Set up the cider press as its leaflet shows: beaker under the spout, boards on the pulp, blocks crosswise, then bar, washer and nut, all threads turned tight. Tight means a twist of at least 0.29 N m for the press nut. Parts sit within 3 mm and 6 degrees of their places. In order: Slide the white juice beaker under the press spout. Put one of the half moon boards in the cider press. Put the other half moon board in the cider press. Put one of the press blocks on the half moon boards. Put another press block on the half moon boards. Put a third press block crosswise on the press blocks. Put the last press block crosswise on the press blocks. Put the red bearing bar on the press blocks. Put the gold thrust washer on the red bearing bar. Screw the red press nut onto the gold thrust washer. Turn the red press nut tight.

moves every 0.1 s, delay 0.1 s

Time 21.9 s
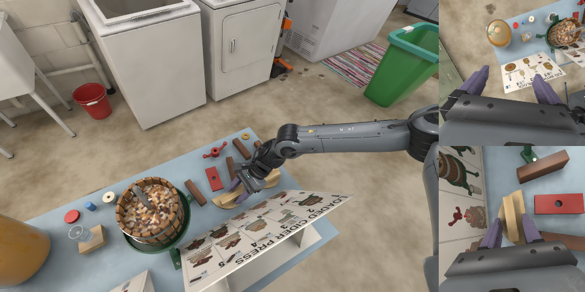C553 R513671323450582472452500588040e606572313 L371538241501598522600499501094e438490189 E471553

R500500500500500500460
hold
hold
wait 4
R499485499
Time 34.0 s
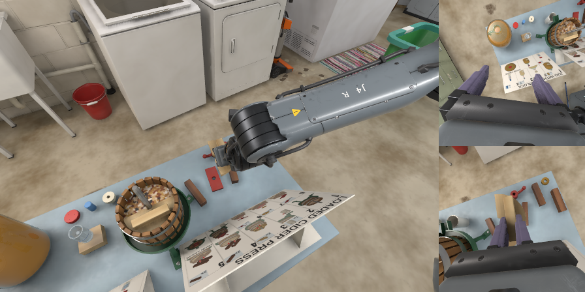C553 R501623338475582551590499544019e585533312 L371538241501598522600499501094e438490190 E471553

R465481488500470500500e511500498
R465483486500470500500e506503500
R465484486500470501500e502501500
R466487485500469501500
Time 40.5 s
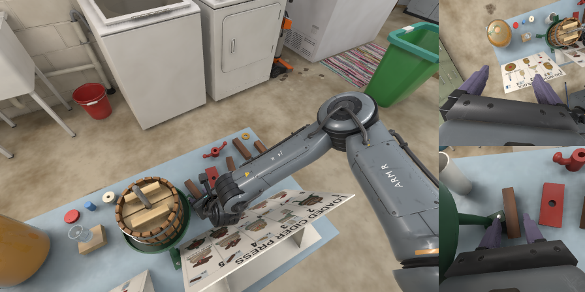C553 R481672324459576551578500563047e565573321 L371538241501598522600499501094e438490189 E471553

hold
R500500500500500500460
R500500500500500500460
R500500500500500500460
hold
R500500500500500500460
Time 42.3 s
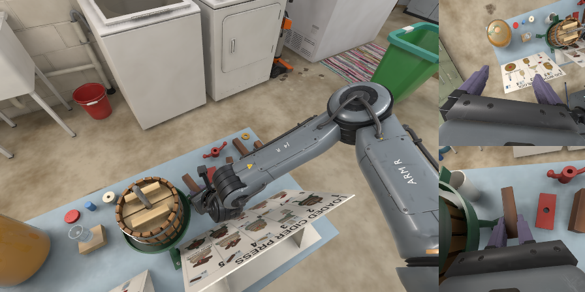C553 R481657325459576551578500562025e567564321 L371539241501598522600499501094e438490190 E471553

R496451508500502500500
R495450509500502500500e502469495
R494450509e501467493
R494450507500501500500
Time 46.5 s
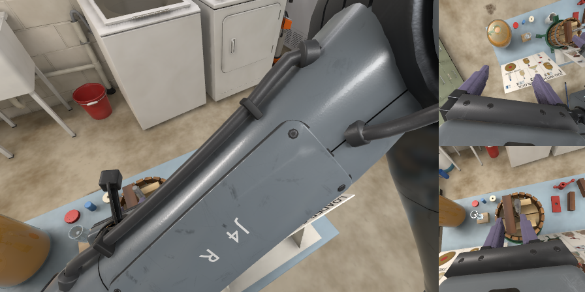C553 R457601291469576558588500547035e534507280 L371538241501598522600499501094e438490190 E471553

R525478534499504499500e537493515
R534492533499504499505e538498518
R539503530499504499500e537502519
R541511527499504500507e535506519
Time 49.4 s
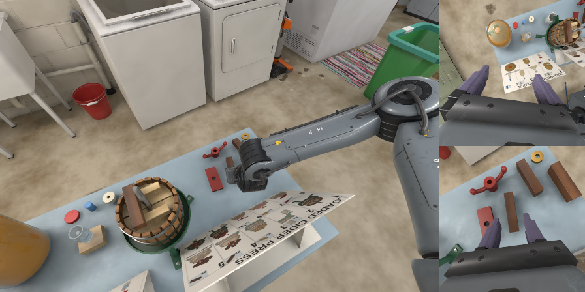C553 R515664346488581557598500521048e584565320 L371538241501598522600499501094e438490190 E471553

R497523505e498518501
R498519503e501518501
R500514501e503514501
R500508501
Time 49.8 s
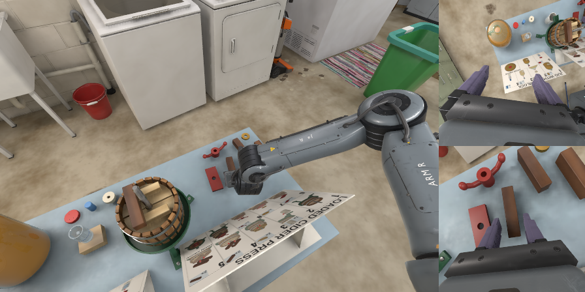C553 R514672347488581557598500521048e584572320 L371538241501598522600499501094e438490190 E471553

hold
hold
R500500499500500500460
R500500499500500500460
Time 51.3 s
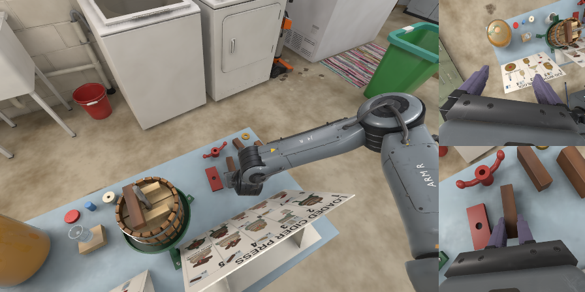C553 R514668347488581557598500521025e585569320 L371538241501598522600499501094e438490190 E471553

R484459484500497500500
R477459478500496500500e478476502
R473461475500496499500e471472501
R472462474500496499500e464461497
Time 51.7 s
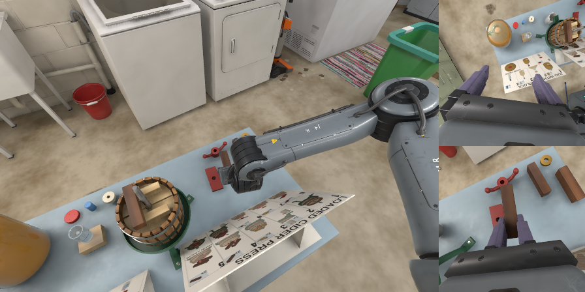C553 R506650339484581557596500526025e578559320 L371538241501598522600499501094e438490190 E471553

R472462473500495500500e463452491
R473462472500495500500e466450486
R472462472500495500500e468452482
R472463472500495499500e471453478
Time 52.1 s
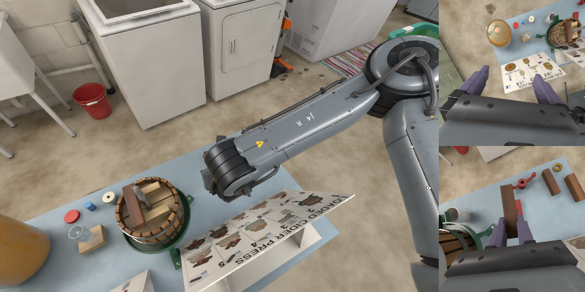C553 R494633327480581555594500534025e562537315 L371538241501598522600499501094e438490190 E471553

R472463472499495499500e475461477
R471465470499495500500e477465475
R470469469500495500500e476467472
R467475467500494500500e473476474
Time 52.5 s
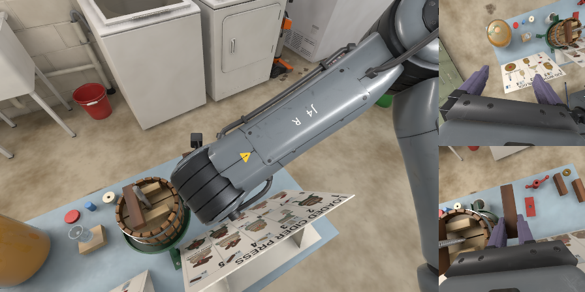C553 R481617314476581553591500541025e551521303 L371538241501598522600499501094e438490190 E471553

R467482466500494500500e472486479
R471492471500496500500e473494485
R479500478500497501500e477500489
R489502488
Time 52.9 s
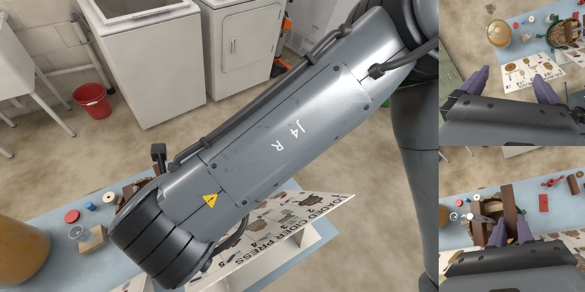C553 R468611300473581552588500547025e539517295 L371538241501598522600499501094e438490190 E471553

R497501497
hold
hold
hold
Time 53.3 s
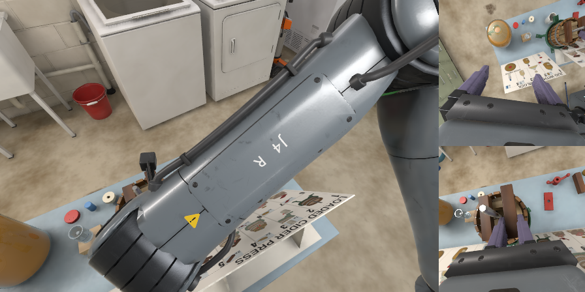C553 R466612298472581551588500548025e538517295 L371538241501598522600499501094e438490190 E471553

hold
R496507498
R493514496
R494514496
R497510498500500499510
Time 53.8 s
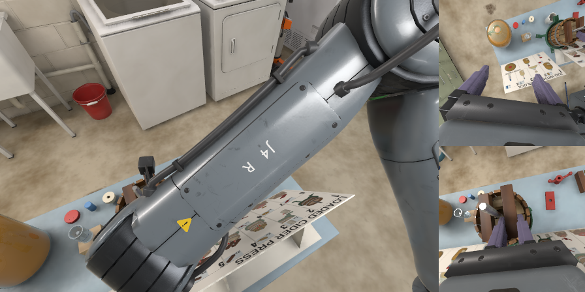C553 R464616297472581551588500548025e534520295 L371538241501598522600499501094e438490190 E471553

R499505500
R500502500
hold
hold
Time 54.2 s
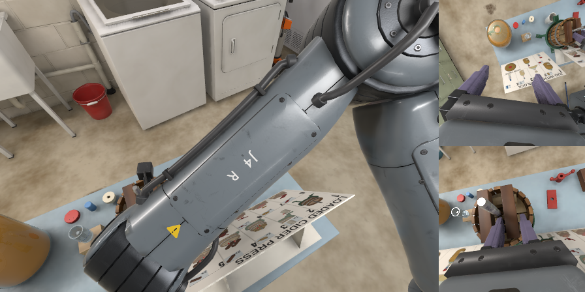C553 R464618297472581551588499548035e533521295 L371538241501598522600499501094e438490190 E471553

hold
R503487495
R506474491e513478488
R508465496e521474487
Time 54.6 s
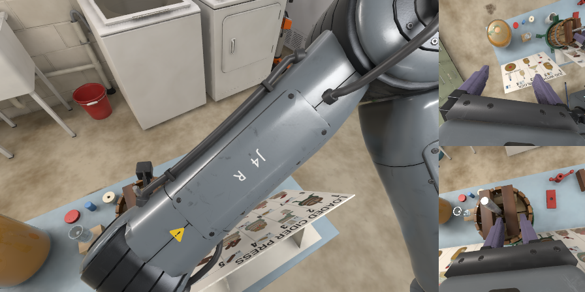C553 R465612295472581551588500548035e536516293 L371538241501598522600499501094e438490190 E471553

R508459505500500500500e529474489
R508457516e535478493
R509460526500500500503e537487500
R514471534e537496508
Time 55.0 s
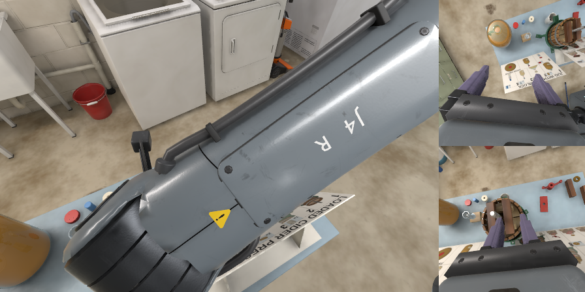C553 R469594301472581551588500548035e550507290 L371538241501598522600499501094e438490190 E471553

R519484539501499500505e537503513
R524501540e535509517
R527514539e532514519
R527522536e530518519
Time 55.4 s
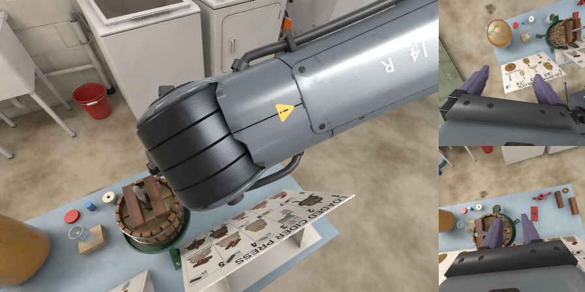C553 R479593319471581552587500549040e566511297 L371538241501598522600499501094e438490190 E471553

R527526534500500501503e529521518
R527529532
R526530531501500500500
R526532529501500500500
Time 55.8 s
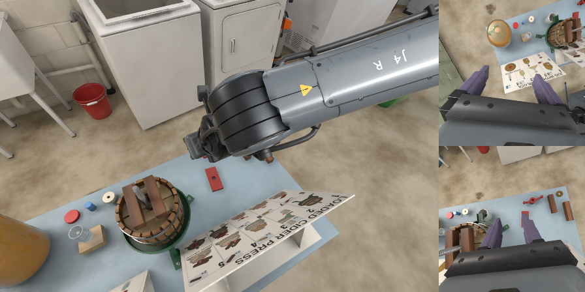C553 R491605334471581552587500549043e578521305 L371538241501598522600499501094e438490190 E471553

R526533529
R526533528e530537515
R525533528501500501503e532543514
R525534527e532545510
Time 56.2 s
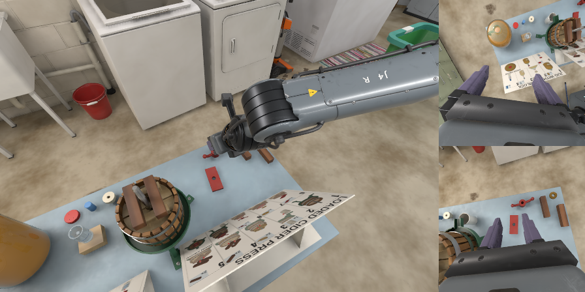C553 R502620346470580552587500549043e591537311 L371538241501598522600499501094e438490190 E471553

R526535527500499500504e529540505
R526536526500499500500e527536501
R525535525e526534498
R525536524e522528496
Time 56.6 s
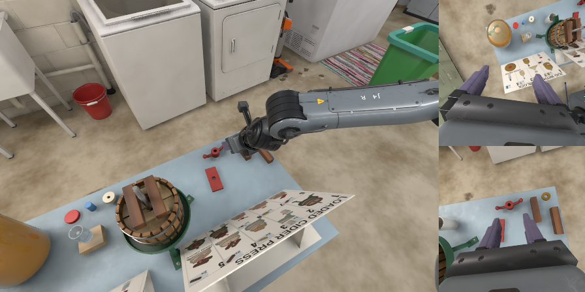C553 R514636358470580552587500550047e604554313 L371538241501598522600499501094e438490190 E471553

R525537523e519525495
R524537522501500501500e517525495
R523536520e514526496
R519529516e511522496
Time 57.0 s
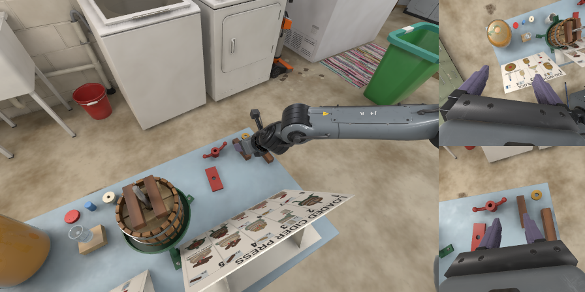C553 R525653368470580553587500550047e611565311 L371538241501598522600499501094e438490190 E471553

R514521511e506512498
R507511506
hold
hold
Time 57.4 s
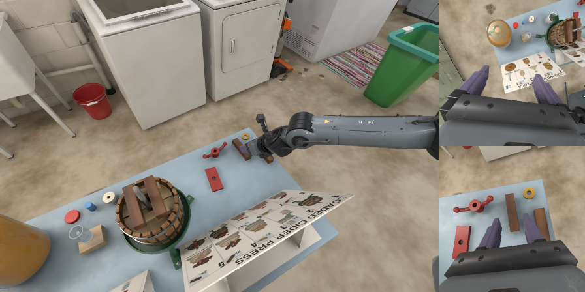C553 R528659371469579553587500550047e612568310 L371539241501598522600499501094e438490190 E471553

hold
R498510502
R497520505
R496524505500499500500
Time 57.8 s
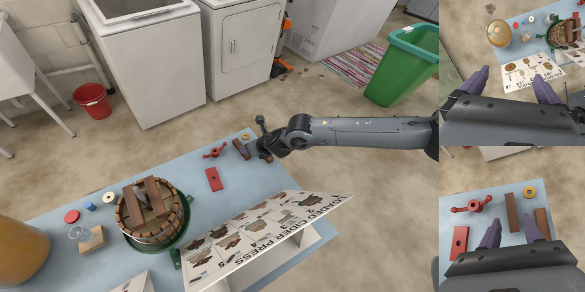C553 R528664372470579553587500550047e610570311 L371539241501598522600499501094e438490190 E471553

R497523504
R498520502
R499515501
R500507500
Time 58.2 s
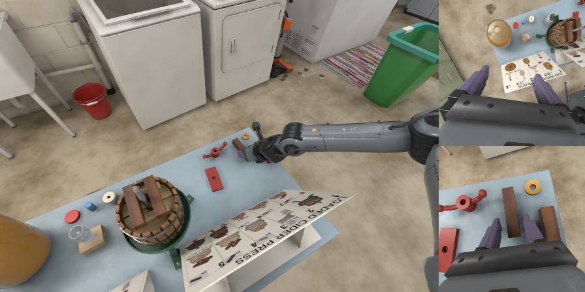C553 R527673374469579552586500551047e607574313 L371539241501598522600499501094e438490190 E471553

R500501500
hold
R500500500500500500460
R500500500500500500460
R500500500500500500460
hold
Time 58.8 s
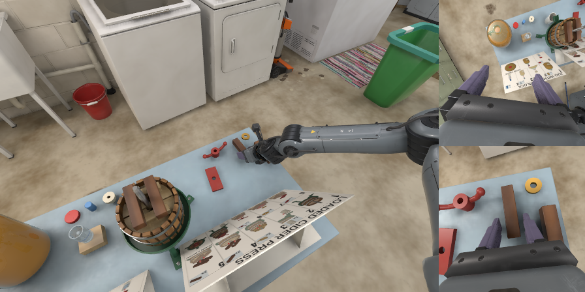C553 R527673374469579552586500551039e607574313 L371539241501598522600499501094e438490190 E471553

R500500500500500500461
hold
hold
hold
R499486500
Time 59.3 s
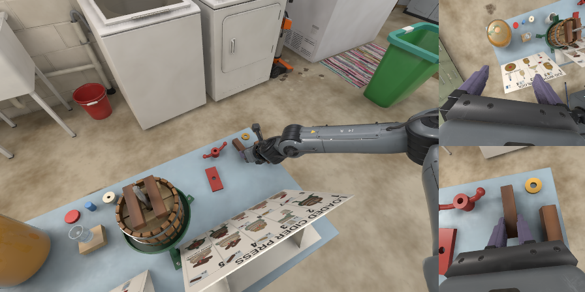C553 R527673374469579552586500551025e607574313 L371539241501598522600499501094e438490190 E471553

R498471499500499500500
R494461497500494500500
R488458492500490500500e508481496
R482456489500486500500
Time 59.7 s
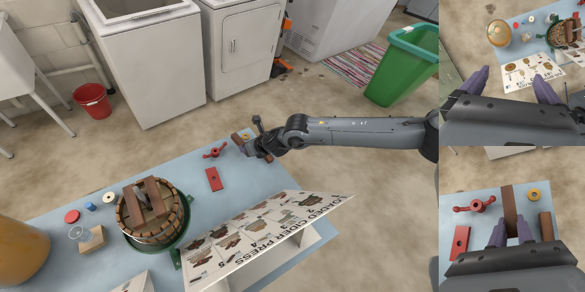C553 R524657372465579550582500558025e611568311 L371539241501598522600499501094e438490190 E471553

R479457488500483500500
R479459487500482500500
R478459486500482500500
R477460485500483500500
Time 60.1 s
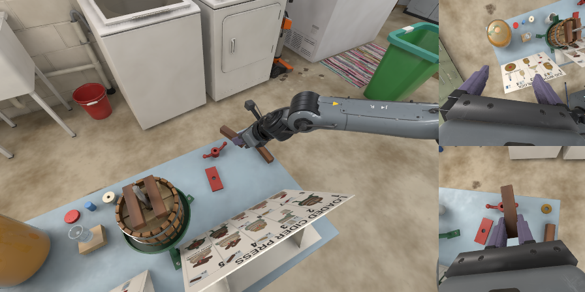C553 R514638366453579539563500577025e613561309 L371538241501598522600499501094e438490190 E471553

R476463484500483500500
R474466481500482500500e491483502
R472469480500482500500
R471472478500482500500
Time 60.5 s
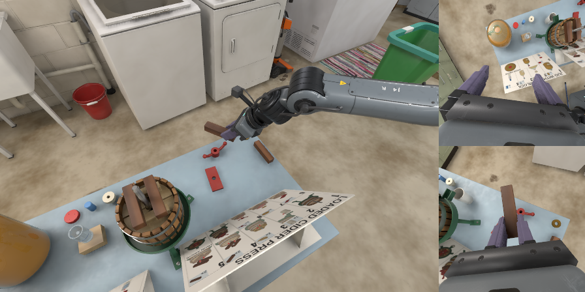C553 R503622357444579525540499592025e609554310 L371538241501598522600499501094e437490190 E471553

R469476476499482500500
R466478475499482500500
R465481474500483500500
R465485471500483500500e476486506
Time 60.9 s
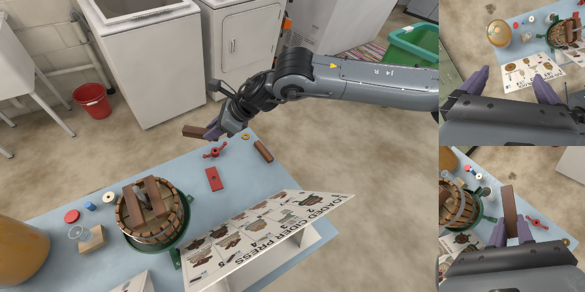C553 R488612346440580508513500599025e600549313 L371538241501598522600499501094e438490190 E471553

R464487470500482500500
R465488469500482500500
R466489467500483501500
R467491466500483501500
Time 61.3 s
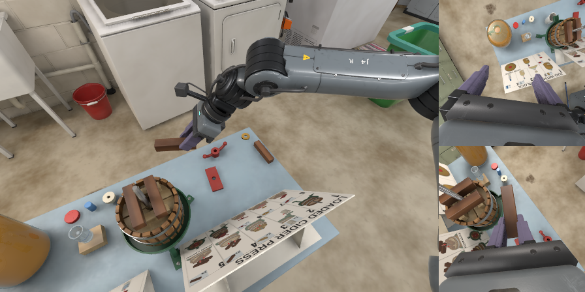C553 R473607332440579492486500599025e587544315 L371538241501598522600499501094e438490190 E471553

R468493464500482500500
R471496463500482500500
R474498463500484500500e471493500
R479499469499487500500e476494499
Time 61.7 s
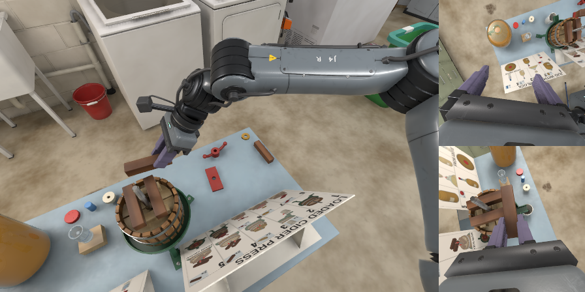C553 R459605315444580476460500592025e573541316 L371538241501598522600499501094e438490190 E471553

R485499478499490500500
R493500489500495500500
R498500496
R500500500500500501500
